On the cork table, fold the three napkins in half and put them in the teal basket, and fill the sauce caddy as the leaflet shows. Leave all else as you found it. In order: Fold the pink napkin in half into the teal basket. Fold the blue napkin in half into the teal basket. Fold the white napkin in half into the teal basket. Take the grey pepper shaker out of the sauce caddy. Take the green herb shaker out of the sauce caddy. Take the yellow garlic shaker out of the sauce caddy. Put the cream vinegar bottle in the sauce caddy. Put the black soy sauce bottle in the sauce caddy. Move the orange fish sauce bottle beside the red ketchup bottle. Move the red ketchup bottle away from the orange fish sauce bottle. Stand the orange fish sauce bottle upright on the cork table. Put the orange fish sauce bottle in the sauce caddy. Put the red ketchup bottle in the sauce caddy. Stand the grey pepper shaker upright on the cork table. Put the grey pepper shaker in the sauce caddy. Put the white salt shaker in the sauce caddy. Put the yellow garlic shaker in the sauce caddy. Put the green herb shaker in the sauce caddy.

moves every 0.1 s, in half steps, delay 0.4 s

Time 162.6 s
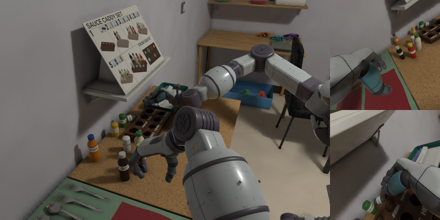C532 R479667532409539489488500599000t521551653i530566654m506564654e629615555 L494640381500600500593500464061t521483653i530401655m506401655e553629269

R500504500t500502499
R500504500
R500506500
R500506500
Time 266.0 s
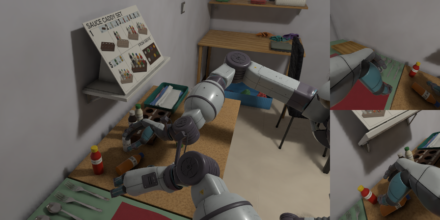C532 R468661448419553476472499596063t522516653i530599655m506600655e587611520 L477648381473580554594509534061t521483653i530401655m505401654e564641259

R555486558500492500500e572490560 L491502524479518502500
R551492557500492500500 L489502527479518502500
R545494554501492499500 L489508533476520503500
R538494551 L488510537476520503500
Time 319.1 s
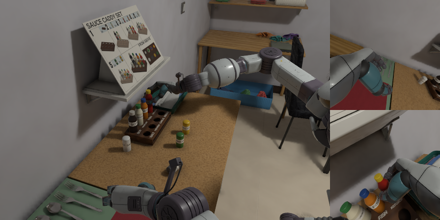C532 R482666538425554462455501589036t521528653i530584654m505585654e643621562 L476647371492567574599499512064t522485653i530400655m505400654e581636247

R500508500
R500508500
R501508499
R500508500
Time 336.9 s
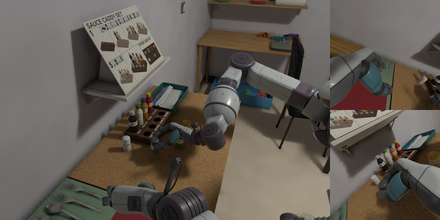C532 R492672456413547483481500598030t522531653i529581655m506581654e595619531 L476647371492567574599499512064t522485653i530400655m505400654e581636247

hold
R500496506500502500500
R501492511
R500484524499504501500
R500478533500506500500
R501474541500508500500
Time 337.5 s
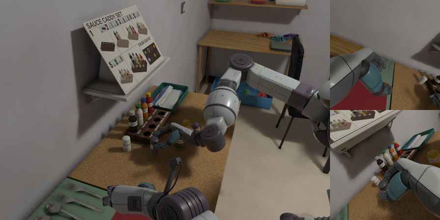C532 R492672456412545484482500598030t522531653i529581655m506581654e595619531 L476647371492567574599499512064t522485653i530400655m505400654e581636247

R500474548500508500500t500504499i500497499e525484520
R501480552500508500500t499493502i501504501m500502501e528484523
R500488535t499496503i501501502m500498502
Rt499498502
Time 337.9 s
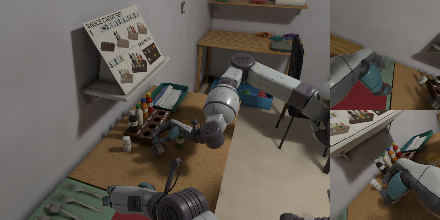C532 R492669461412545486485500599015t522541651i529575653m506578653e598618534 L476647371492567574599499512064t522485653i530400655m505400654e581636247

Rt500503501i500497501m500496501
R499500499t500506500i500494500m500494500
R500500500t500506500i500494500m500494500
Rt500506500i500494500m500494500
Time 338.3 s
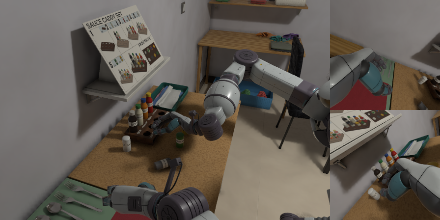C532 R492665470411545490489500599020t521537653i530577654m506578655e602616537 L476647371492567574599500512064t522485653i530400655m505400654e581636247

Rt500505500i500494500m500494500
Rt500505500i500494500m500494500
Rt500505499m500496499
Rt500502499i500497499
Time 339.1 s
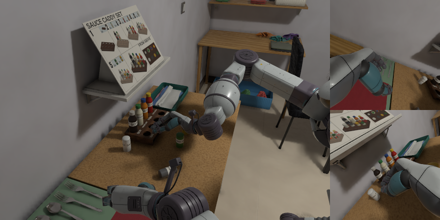C532 R492665470411545490489500599000t522549653i530565655m506565655e602616537 L476647371492567574599499512064t522485653i530400655m505400654e581636247

R532480548500500497500i499516499m500518499 L511504532486520501500t500493500i500505500m500503500
R538478556501500496500t500491499i499510498m500510499 L513506536483522501500t500499500i500501500m501500500
R543476560501502496500i500505499e566480541 L516508539482524502500m500500501
R543478560501502496500 L518510540480526501500m500499500
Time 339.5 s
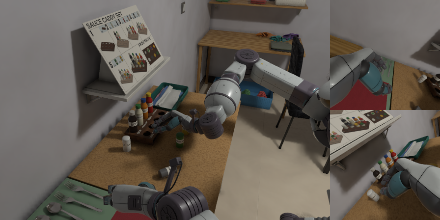C532 R495664473412546490489500599039t521528654i531587656m506587655e606615540 L478647373496569572600500506060t522482653i530402654m505401654e578636248

R542480557501500496500 L516510542482526502500
R542486557501500496500 L515510540480524504500t500501500
R541490556500500497500 L519510542481524507500
R539494552500500497500e568500532 L520510543481524509500
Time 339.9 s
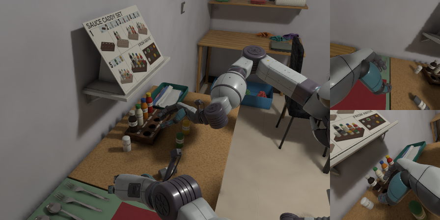C532 R503659485413548491490500599057t521519653i530597654m506597654e619612549 L481649381506578562599501489057t522480653i530403654m506402655e571636253

R539500549e565500527 L522512541482522511500
R538502548 L520512540482522511500e469492528
R538504548501498499500 L520514540481522509500
R536500549 L520510543479524511500
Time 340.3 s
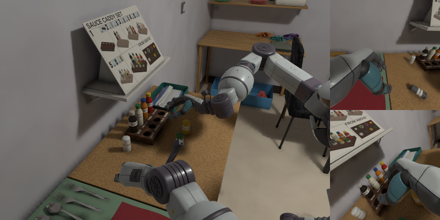C532 R511657495414550491490500599058t521519653i530597654m506597654e633612556 L485652388512585551597502474058t522481653i530403654m506402654e564636259

R539506549500498497500 L523516543479524511500
R539504549 L523514543482522511500
R538502548 L522516541482522511500
R539502549 L523514543482524511500
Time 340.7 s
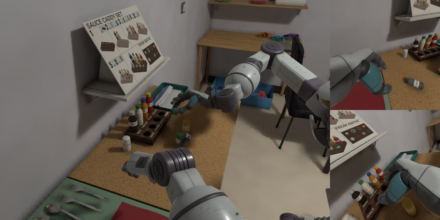C532 R519657505414551491489499599058t521519653i530597655m506597654e647614562 L489654395512592537591505459058t522481653i530403654m506402654e557635265

R539502549501498499500e574514513 L523514543481524512500e468488538
R539504549 L523514543482522511500
R539502549 L523514543481522509500
R539508549499500499500 L523518540481522509500
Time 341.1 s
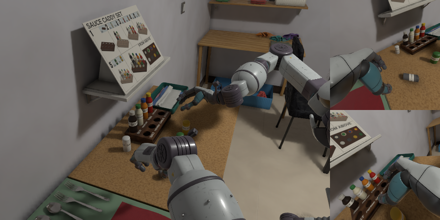C532 R527658515415552490488500599058t521519653i530597655m506597654e662618566 L493658403509597522582505444058t522481653i530403654m506402654e550634272

R539510549499498499500 L522520541481522512500
R541514550e581540503 L525524541484522515500
R544518553e582542499 L525528541484522518500e476492538
R545524554 L527532541485520519500
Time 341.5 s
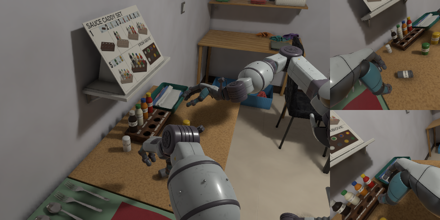C532 R535659525415552490487499599058t521519653i530597655m506597654e677622568 L498661411504600508572502430058t522481653i530403654m506402654e544632281

R548526554501498499500 L527534541487520520500
R548530554 L526538540487520520500
R545528552 L525536538488520519500
R541526548 L522532536490518518500
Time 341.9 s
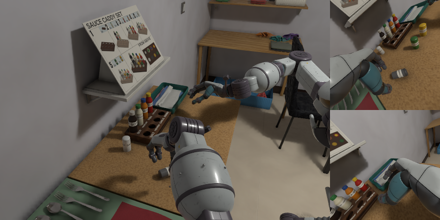C532 R543662535416553488486500599058t521519653i530597655m506597654e693630568 L502666419493600496560501420058t522481653i530403654m506402654e539631289

R530520538 L517526526491514513500
R521514524 L511518518495508509500
R511508512 L505508510497504506500
R504502504 L503504503499502501500
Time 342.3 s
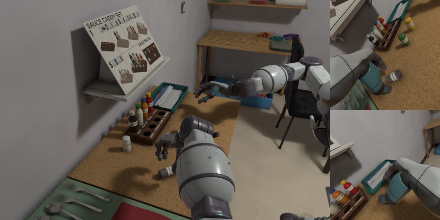C532 R553669547416553488485500599058t521519653i530597655m506597654e709636565 L507674428477597488547501412058t522481653i530403654m506402654e535633296

hold
hold
hold
Le501482499
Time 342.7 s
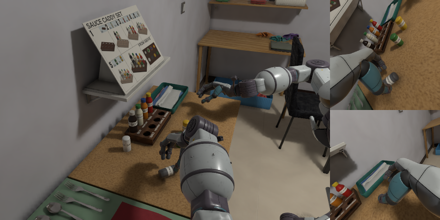C532 R556671550416553488485500599058t521519653i530597655m506597654e714638564 L508676430472595487543500410058t522481653i530403654m506402654e533634299

Le504460496
Le506450497
Le506450500
Le507450495
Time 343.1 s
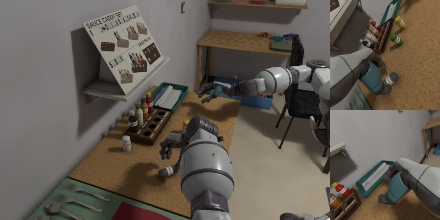C532 R556671550416553488485500599058t521519653i530597655m506597654e714638564 L508676430472595486543500410058t522481653i530403654m506402654e533633299

Le506450500
Le509448502
L500500500e509450502
Le510448504
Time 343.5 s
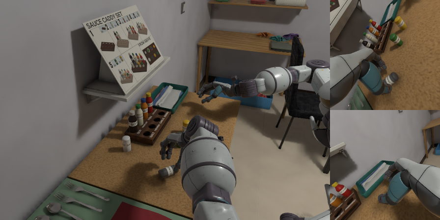C532 R556671550416553488485500599058t521519653i530597655m506597654e714638564 L509677430472595486543500410058t522481653i530403654m506402654e534623299

Le510448507
Le512446505
Le512450505
hold
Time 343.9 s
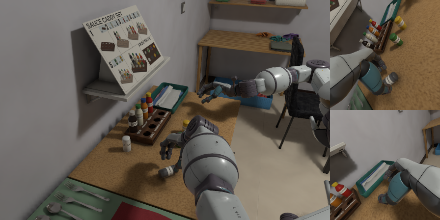C532 R556671550416553488485500599058t521519653i530597655m506597654e714638564 L508677430472595486543500410058t522481653i530403654m506402654e536612299

hold
hold
hold
hold
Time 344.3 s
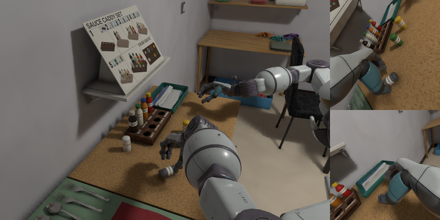C532 R556670550416553488485500599058t521519653i530597655m506597654e714638564 L509676430472595486543500410058t522481653i530403654m506402654e538603300

hold
L500502500
L499508501501500499500
L499512501
L497512500
L497510500501500499500e497514497
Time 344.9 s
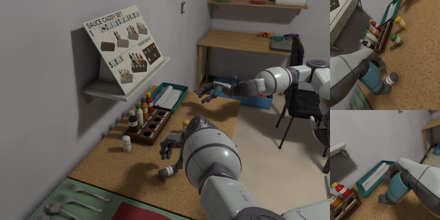C532 R556670550416553488485500599058t521519653i530597655m506597654e714638564 L508677430472595486543500410058t522481653i530403654m506402654e538603300

L497512500e496520496
L499512499e496520496
L499512499500500497500e496518499
L499512501
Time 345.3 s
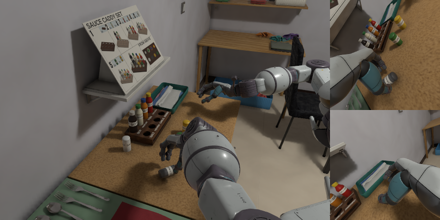C532 R556671550416553488485500599058t521519653i530597655m506597654e714638564 L508679431473596488543500410058t522481653i530403654m506402654e537605300

L499512501501500499500
L499512501501502499500
L497512500
L497512500501500499500
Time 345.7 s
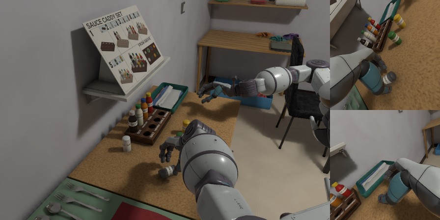C532 R556671550416553488485500599058t521519653i530597655m506597654e714638564 L508681431475596487543500410058t522481653i530403654m506402654e537609300

L497512500501500499500
L500512500501500499500
L500510500
L500508500
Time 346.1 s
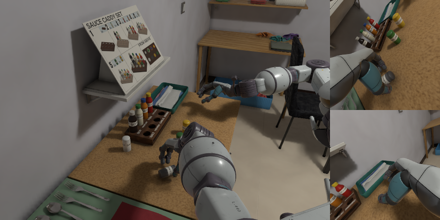C532 R556670550416553488485500599058t521519653i530597655m506597654e714638564 L507684431476596489543500410058t522481653i530403654m506402654e536610300

L500506500
L500506500
L500506500
L500508500
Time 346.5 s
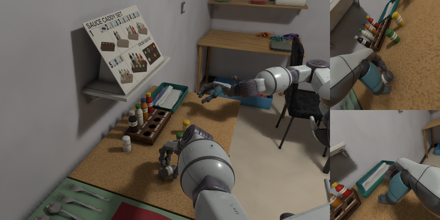C532 R556670550416553488485500599058t521519653i530597655m506597654e714638564 L507686431476596489543500410058t522481653i530403654m506402654e536612300

L500508500
L500508500
L500500500
hold
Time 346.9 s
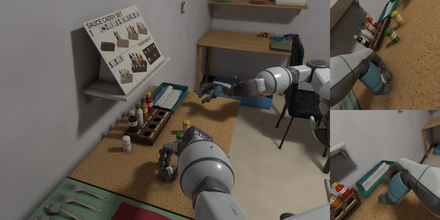C532 R556670550416553488485500599058t521519653i530597655m506597654e714638564 L507687431476596489543500410058t522481653i530403654m506402654e536613300

hold
hold
hold
hold
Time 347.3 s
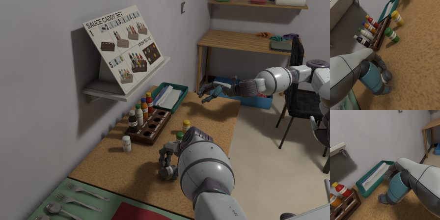C532 R556671550416553488485500599058t521519653i530597655m506597654e714638564 L507687431476596489543500410058t522481653i529403654m506402654e536613299

Lt500496500i500503500m500503500
Lt500495500i500505500m500504500
Lm500504500
Lt500496500i500505500m500504500
Lt500496500i500505500m500504500
Lm500504500
Lt500497500i501505500m500504500
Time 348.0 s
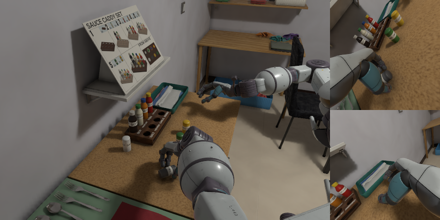C532 R556670550416553488485500599058t521519653i530597655m506597654e714638564 L507687431476596489543500410049t522476653i529407654m506407654e536613300

Lt500497500i501505500m500504500
Lt499496500i500505500m500504500
Lt499496500i500506500m500504500
Lt500496500i500506500m500504501
Lt500496500i500506500m500504501
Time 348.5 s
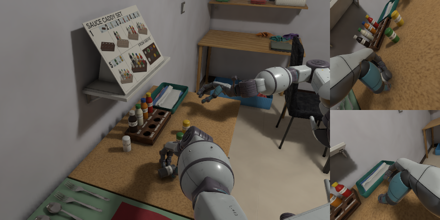C532 R556670550416553488485500599058t521519653i530597655m506597654e714638564 L507687431476596489543500410040t522473653i530411655m506412654e536613300

Lt500501500i500507499m500499500
Lt500499500i500503499m500501499
Lt500495499i500504499m500502499
Lt501490498i500505499m500504499
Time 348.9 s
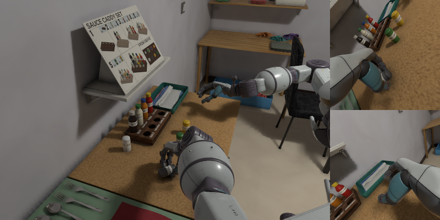C532 R556670550416553488485500599058t521519653i530597655m506597654e714638564 L507687431476596489543501410033t521469653i530416655m506416655e536613300

Lt501489497i500506498m500504499
Lt501490498
Li500507498m500504499
hold
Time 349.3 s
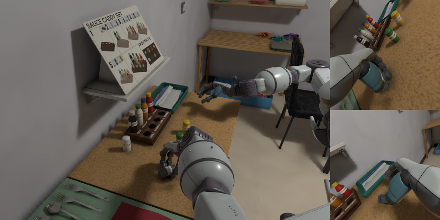C532 R556670550416553488485500599058t521519653i530597655m506597654e714638564 L507687431476596489543500410032t521469653i530417655m506416654e536613300

hold
hold
hold
hold
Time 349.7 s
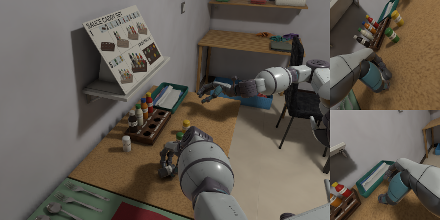C532 R556670550416553488485500599058t521519653i530597655m506597654e714638564 L507687431476596489543500410031t521468653i530417654m505416654e536613300

hold
hold
L500498500
L500494500
L500492500
L500490500t500493499i500504499
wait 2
Lm500503499
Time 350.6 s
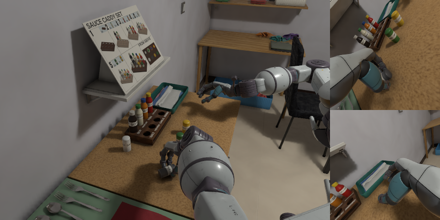C532 R556670550416553488485500599058t521519653i530597655m506597654e714638564 L507686431476596489543500410031t521468653i530418654m506417654e536612300

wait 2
L497496500501498496500
L497494500503496494500
L496490499507492490500
L496486499509490484500
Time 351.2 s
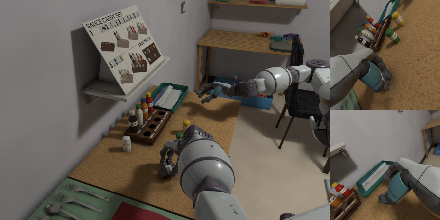C532 R556670550416553488485500599058t521519653i530597655m506597654e714638564 L507686431476596489543500410031t521469653i530418654m505417654e536612299

L492482500512486478500
L489482501513484477500
L486486501516482479500
L486488501517482481500e506510484
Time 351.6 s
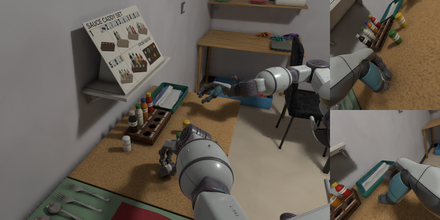C532 R556670550416553488485500599058t521519653i530597655m506597654e714638564 L507683431486599493548500412031t521469653i530418654m505417654e536613298

L486490501519482482500e508508483
L484490499519482482500
L483492501517482481500
L483490501517480481500
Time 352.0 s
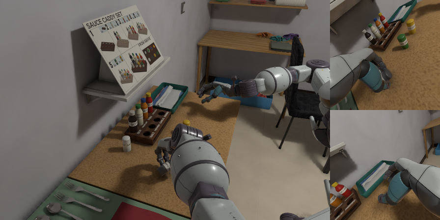C532 R556671550416553488485500599058t521519653i530597655m506597654e714638564 L505681432500600502557502418031t521469653i530418654m505417654e537615295

L485492502519480482500
L486492501519480482500
L486492501519482482500
L484494499519482482500
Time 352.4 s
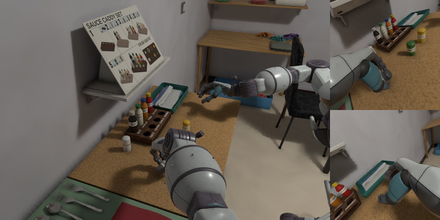C532 R556670550416553488485500599058t521519653i530597655m506597654e714638564 L503679432512598515568503427031t521469653i530418654m505417654e539617292

L486494501519482482500t501492499
L486494501519482482500t501491498i500505499m501504498e506512487
L487498499520480483500t501490497i500506499e509510484
L487500499522480488500t500490498
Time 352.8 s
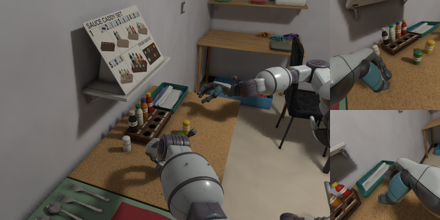C532 R556670550416553488485500599058t521519653i530597655m506597654e714638564 L500677433522592532579502438031t521469653i530418654m505417654e540621289

L490502499524480489500m500504499
L490502499525482490500
L490504499525482493500
L489504501525480493500
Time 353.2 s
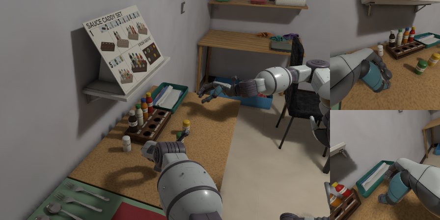C532 R556670550416553488485500599058t521519653i530597655m506597654e714638564 L497676434526585546586501448031t522468653i530418655m506417654e542624285

L490504502525480493500
L492504500525480493500
L492506500525480493500
L492506500525480493500
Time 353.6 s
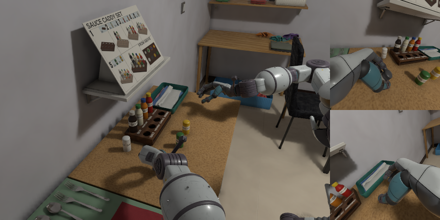C532 R556670550416553488485500599058t521519653i530597655m506597654e714638564 L495676435523572565593504462031t521468653i530418655m506417654e544630281

L490508502525480493500
L490508502525480493500
L492508503526482492500
L493506502526482492500e511560494
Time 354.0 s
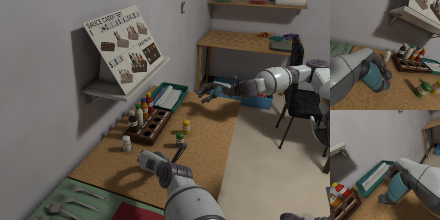C532 R556670550416553488485500599058t521519653i530597655m506597654e714638564 L493676436516558579597505476031t521468653i530418655m506417654e546639278

L493506502522482493500
L493504502519484493500t502490498
L496502502515488495500
L499502501510492498500
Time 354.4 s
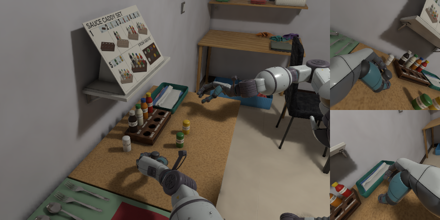C532 R556671550416553488485500599058t521519653i530597655m506597654e714638564 L490677437508543590599502490031t521468653i530418655m506417654e548651276

L499500501
hold
hold
L500500500501500499500
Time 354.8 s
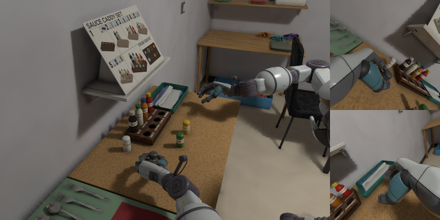C532 R556670550416553488485500599058t521519653i530597655m506597654e714638564 L489677437502535594600500498031t522469653i530418655m506417654e550659276

hold
hold
L500500500
L500504500
L500506500
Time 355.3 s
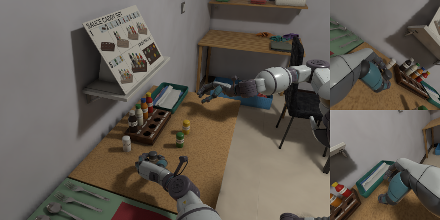C532 R556670550416553488485500599058t521519653i530597655m506597654e714638564 L489677437502534594600500498031t522469653i530418655m506417654e550660276

L500506500
L500506500
L500508500
L500508500
L500508500
